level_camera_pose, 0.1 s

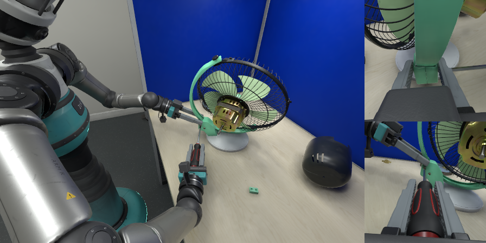R 40 427 434, 17 -1 99, 97 -15 -17, 30. L 65 416 598, 92 35 -15, -17 0 -99, 38. Camera 507, -2 58 81, 100 3 0
R510607359517499599597485483030 L516604400592535485483500401038

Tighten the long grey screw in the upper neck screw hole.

R510607359515500599578439488000 L516604399592535483482500402026
